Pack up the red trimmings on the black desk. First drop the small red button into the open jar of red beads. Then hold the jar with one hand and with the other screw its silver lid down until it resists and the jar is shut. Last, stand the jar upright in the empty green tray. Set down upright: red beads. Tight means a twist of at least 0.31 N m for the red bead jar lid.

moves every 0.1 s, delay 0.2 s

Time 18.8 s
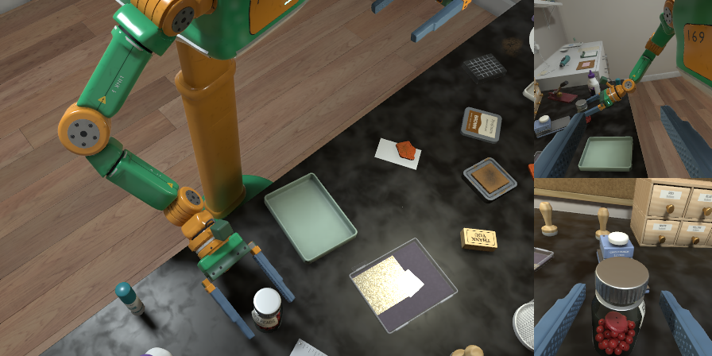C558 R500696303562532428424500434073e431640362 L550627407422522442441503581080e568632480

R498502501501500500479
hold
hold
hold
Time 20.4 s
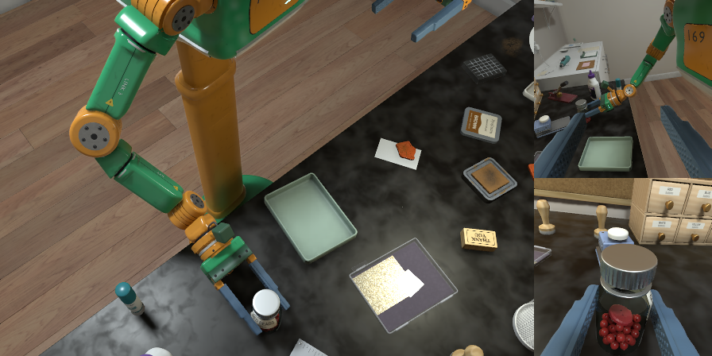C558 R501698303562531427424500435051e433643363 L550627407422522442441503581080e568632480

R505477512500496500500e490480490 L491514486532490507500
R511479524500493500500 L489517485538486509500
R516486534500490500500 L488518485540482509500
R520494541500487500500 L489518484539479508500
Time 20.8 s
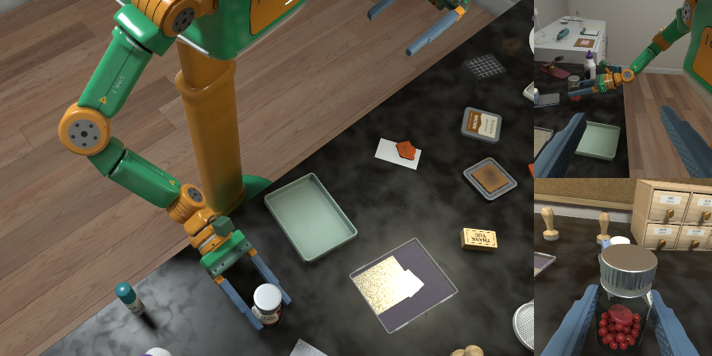C558 R502693305563532429425500434051e429638361 L548631402424534444436476573080e570629478

R522498543500486499500 L490518483537476507500
R523499544500486499500 L491518482535472506500
R522499544500486499500 L491517483533470505500
R522499544500485499500 L490517483531469505500
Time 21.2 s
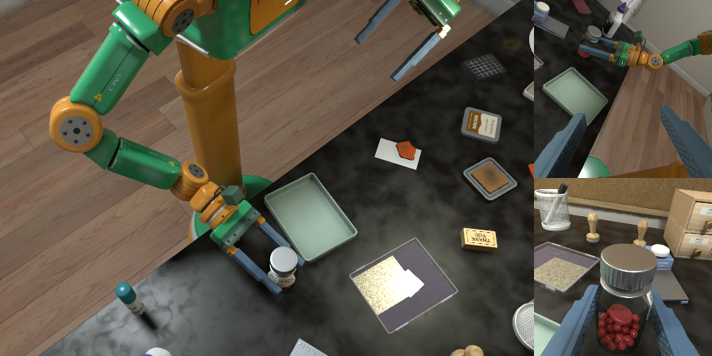C558 R509689321573533440437500423051e428636360 L543639395434556450427437527080e574625472

R521499544500485500500 L490517483530468505500
R521499544500486500500 L491517483530466504496
R521499544499486499500 L491517484529465503500
R521499544499486498500 L490516484528465502500
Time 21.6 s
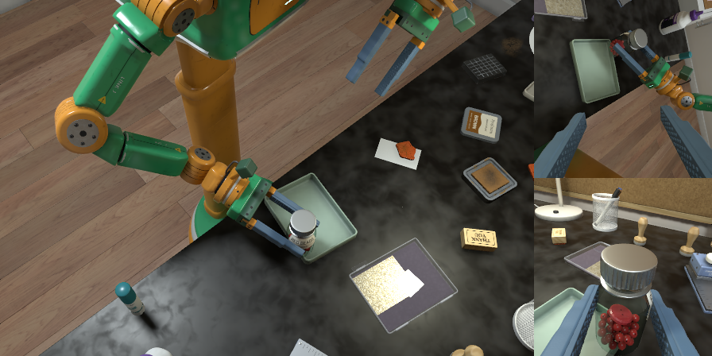C558 R519690339584533456453500412051e429638362 L539646387450574455434434463080e576621461

R520498542500486498500 L490516485527465502500
R519498540500487499500e506512508 L489516485526464501495
R515499532500490499500e506510507 L490516485524462498500
R510499523500493499500e505507504 L490515485522461496497
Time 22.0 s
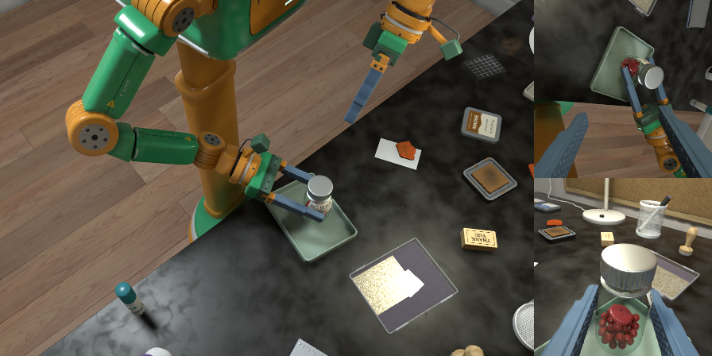C558 R527690356591532473471500404051e431643364 L535654380466589470468459414076e573616443

R505499512 L490515485519460494500
L490515485516459492497
R500499502 L491517485514459490500
L492518487511462490500
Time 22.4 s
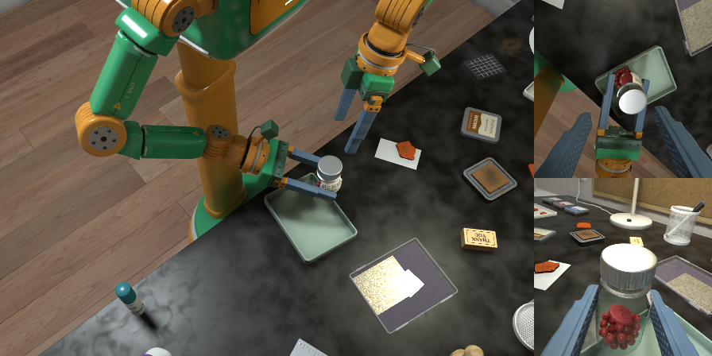C558 R532690366593531482481500402051e433646367 L531660373482598487520491402068e564612426

L495518492506475492500
L498517497502488496500
R501499502499499500500 L500511501
hold
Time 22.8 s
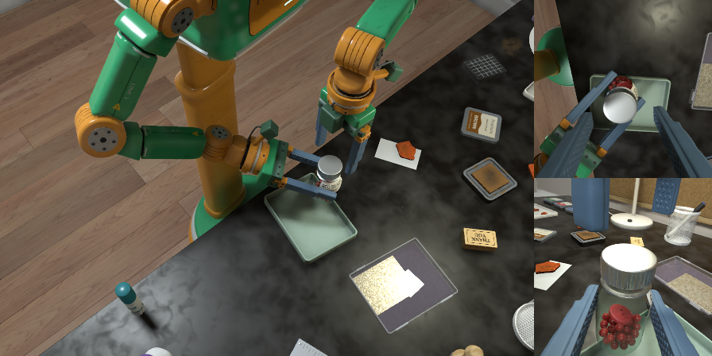C558 R532690366593531482481501402051e433646367 L528668367499600500565500424065e550611414

hold
L499500501
L499501501500500500492
L498506503
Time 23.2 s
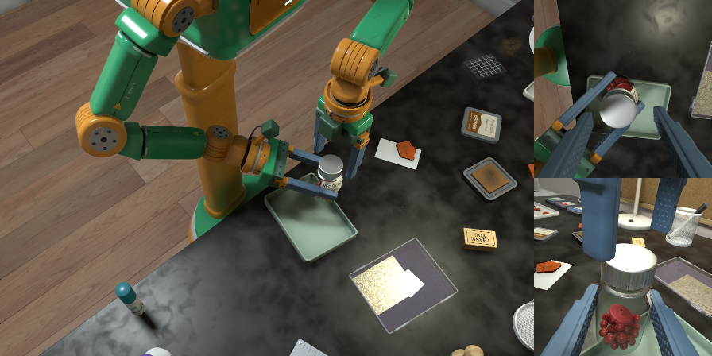C558 R532690366593531483482500402051e433646366 L528671367500600500567500426065e549612414

L497513506500500500492
L497515505
L499513503
L500508502
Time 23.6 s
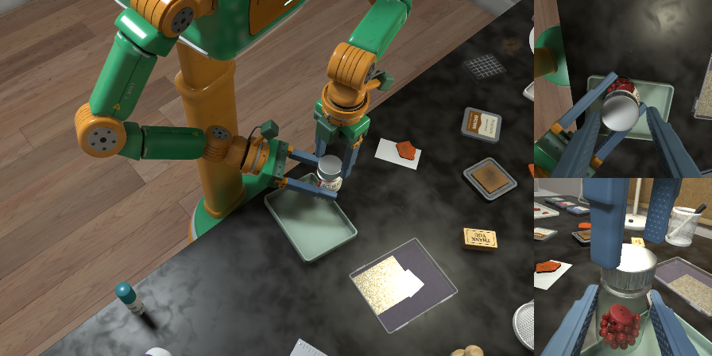C558 R532690366593531483482500402051e433646366 L527674368500600500567500426049e549614414

L500503502
hold
hold
L500500502500500500482
